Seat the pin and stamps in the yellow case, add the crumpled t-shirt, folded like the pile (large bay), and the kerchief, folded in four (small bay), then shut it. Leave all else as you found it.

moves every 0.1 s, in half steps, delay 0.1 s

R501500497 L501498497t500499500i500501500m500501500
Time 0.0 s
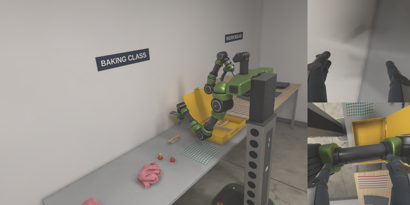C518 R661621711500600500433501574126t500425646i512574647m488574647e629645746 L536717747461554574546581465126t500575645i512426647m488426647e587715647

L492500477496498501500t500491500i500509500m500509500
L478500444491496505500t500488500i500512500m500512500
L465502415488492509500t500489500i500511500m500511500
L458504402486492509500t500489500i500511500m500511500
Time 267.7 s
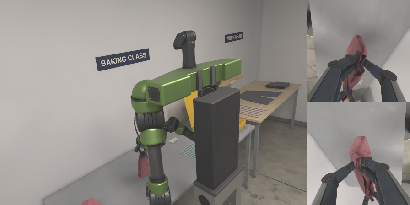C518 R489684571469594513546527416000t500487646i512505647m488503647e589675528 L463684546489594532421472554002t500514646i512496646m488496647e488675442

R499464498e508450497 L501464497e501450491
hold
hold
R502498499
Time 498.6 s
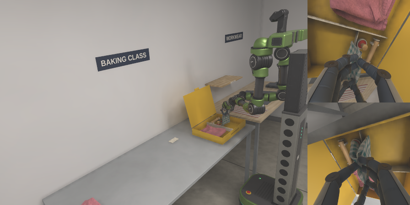C518 R679720767466593515550531419000t500495644i512507646m488508647e780663700 L663720750487593535423469555000t500505646i512490646m488493648e690663636

R504510499 L501510496
R505512496 L502512495
R508510493 L505512492
R510510488 L509510488
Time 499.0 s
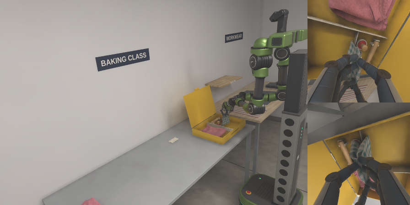C518 R679721767466593515550532419000t500495644i512507646m488508647e780663700 L663721750487593535423468555000t500505646i512491646m488493648e690663635

R512508487 L512508485
R514506484 L511508483
R514506484 L513508483
R514508484 L513510483
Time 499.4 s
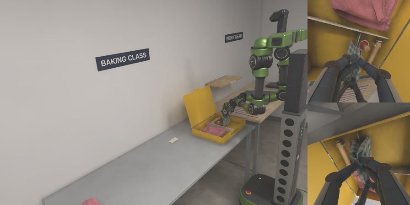C518 R680723765466593515550532419000t500495644i512507646m488508647e782663699 L664723748487593535423468555000t500505646i512491646m488493648e690663633

R515508484 L515510482
R518508481 L514510480
R520508478 L516508479
R520508478 L515508477
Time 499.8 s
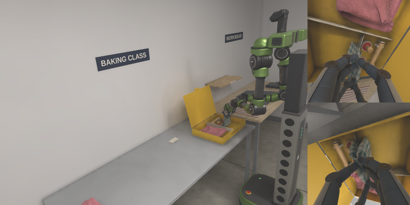C518 R683724762466593515550532419000t500495644i512507646m488508647e785662697 L667724746487593535423468555000t500505646i512491646m488493648e690663631

R520508480 L517508477
R518508479 L518510479
R520510478 L518512479
R520514478499500498500 L517514477499500498500
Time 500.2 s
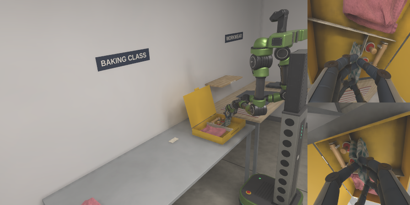C518 R685726759466593515550532419000t500495644i512507646m488508647e787662696 L669726743487593535423468555000t500505646i512491646m488493648e690663629

R522514477 L519514476
R522514477497498499500 L519516476497500497500
R522516477497498499500 L517516477
R522516477497498497500 L517518477497500497500
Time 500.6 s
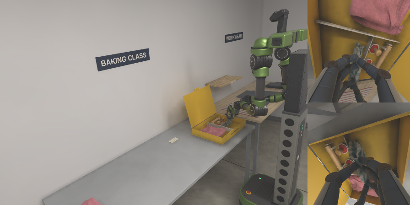C518 R689729755466593514550531419000t500495644i512507646m488508647e791661695 L672729739488593534423469556000t500505646i512491646m488493648e690663626

R521522475496500495500 L519522476496502495500
R523526475494498494500 L519528476495502493500
R523530475492498495500 L518530474493502492500
R523532477489498493500 L519532476492502490500
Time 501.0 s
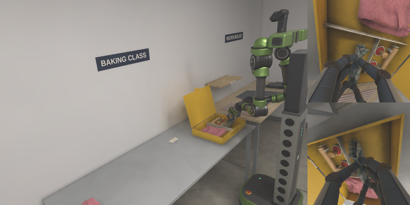C518 R692733751469594511552527419000t500495644i512507646m488507647e793660694 L676733735491594532422473557000t500505646i512491646m488493648e690663624

R520534480488498491500 L516534479491502488500
R515534484488498491500 L513534483490504489500
R512532487488496491500 L510534486490504489500
R510532488488496491500 L510532486490502489500
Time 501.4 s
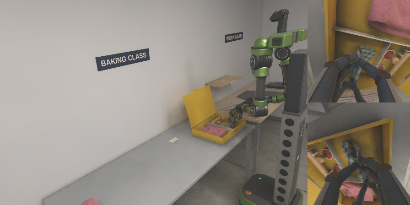C518 R695738748472596506554520418000t500495644i512507646m488508647e793660694 L678738732496596528422480559000t500505646i512491646m488493648e690663624

R509522490 L507522491
L504512494496500495500
R503502497497500499500
hold
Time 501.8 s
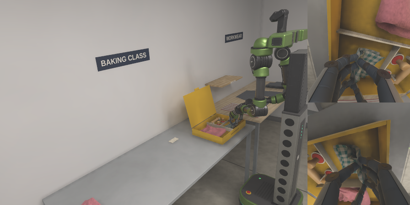C518 R696742747476597500556514418000t500495644i512507646m488507647e791661694 L679742731502597524422487561000t500505646i512491646m488493648e690663625

hold
hold
R503504497497500499500 L501504496499502498500
R505508496494498496500 L502508495496502495500
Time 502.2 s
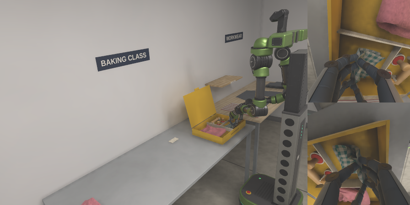C518 R696742746476597499556513418000t500495644i512507646m488507647e791661694 L680742731502597523422487561000t500505646i512491646m488493648e690663625

R504512494494498494500 L504514492495502491500
R504514494494498494500 L505514492493502492500
R506516494492498495500 L505514492493502492500
R506514494492498495500 L504514494494502494500
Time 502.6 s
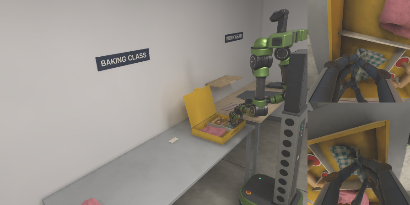C518 R697744746479598496557509418000t500495644i512507646m488507647e789661695 L680744730506598521422492562000t500505646i512491646m488493648e690663626

R505508496 L502510495496502495500
hold
L501500497499500498500
hold
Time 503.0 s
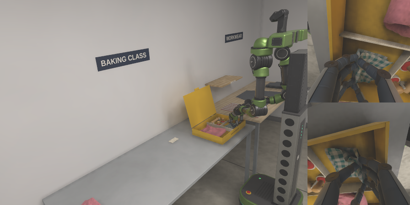C518 R698746745481598492558504418000t500495644i512507646m488507647e788661695 L681746729509598518423496563000t500505646i512491646m488493648e690663627

hold
Rm500481491 Lm500521489
Rt500513493i500490495m500488494 Lt500485491i500511495m500514493
Rt500498498i500502499m500501498 Lt500501497i500500498m500500497
Rt500487501i500510501m500509500 Lt500513500i500492500m500490499
Rt500485501i500512501m500511500 Lt500515501i500491501m500488500
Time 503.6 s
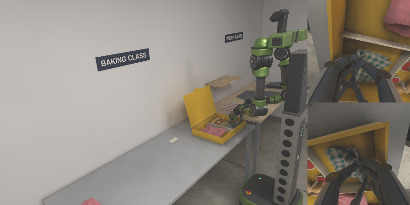C518 R698746745481598492558504418000t500494644i512508645m488508646e788661695 L681746729510598518422496563000t500506645i512490645m488493646e690663627

Rt500487502m500510501 Lt500514501i500490502m500489501
Rt500495501i500504500m500505500 Lt500505500i500490501m500495500
Ri500502500m500501500 Li500491501
Rt500501500
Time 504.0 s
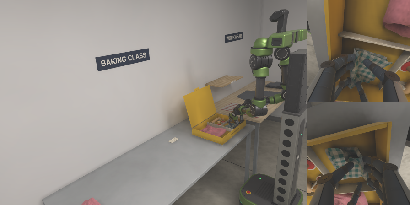C518 R698746745481598492557504418021t500480646i512518646m488518647e788661695 L680746730510598517423496563020t500520645i512484646m488482647e690663627

hold
L503498497i500494501
R501498497 L503496497
R501494497 L503494497i500495501
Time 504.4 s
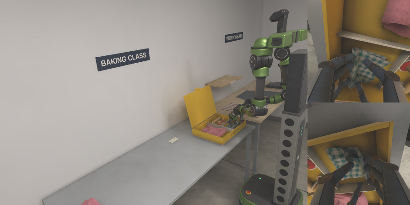C518 R698746745481598492557504418021t500481646i512518647m488518646e788661695 L681746730510598517423497563021t500520645i512481646m488482646e690663627

R503492497 L503494497i500497501
R503490497 L503492497
R503486497 L503486497i500499501
R503482497 L502480495
